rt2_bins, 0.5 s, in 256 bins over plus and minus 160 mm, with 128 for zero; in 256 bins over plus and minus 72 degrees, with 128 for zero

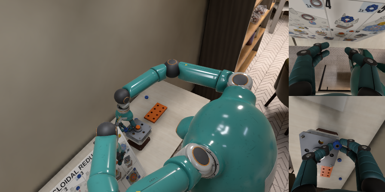R 455 83 124, 0 0 -100, 96 29 0, 14, tips 0 -17 145, 12 14 146, -12 14 146. L 314 322 218, -1 -1 -100, -1 -100 1, 39, tips 0 29 145, 12 -27 147, -12 -27 147. Base. Camera -83 642 1082, 43 -59 -69, -82 -58 -2

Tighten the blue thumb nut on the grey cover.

0 129 128 128 128 128 83 255 128 128 128 128 128 128 128 128 128 128 128 128 128 128 128 176 128 128 128 128 128 128 128 128 128 128 128 128
